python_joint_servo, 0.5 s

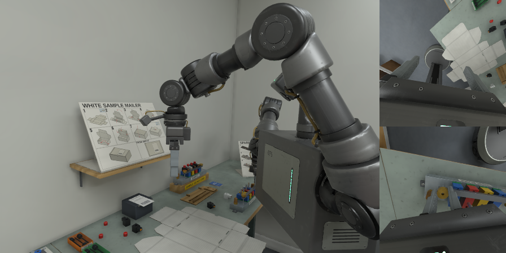R joints 40 131 -122 107 -14 14 82, -80 -681 84, 0 0 -100, 29 96 0, 26. L joints 155 -6 -135 96 -27 59 -160, 457 9 412, 0 0 -100, 0 -100 0, 110. Torso joints 728. Camera 467 640 605, -8 -99 -12, -100 8 3
right.servo_j([0.691, 2.283, -2.125, 1.862, -0.248, 0.245, 1.437])
right.gripper.move(0.026)
left.servo_j([2.699, -0.109, -2.357, 1.674, -0.468, 1.026, -2.786])
left.gripper.move(0.110)
torso.move(0.728)

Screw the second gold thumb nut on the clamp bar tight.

right.servo_j([0.854, 2.347, -2.077, 1.858, -0.459, 0.221, 2.489])
right.gripper.move(0.018)
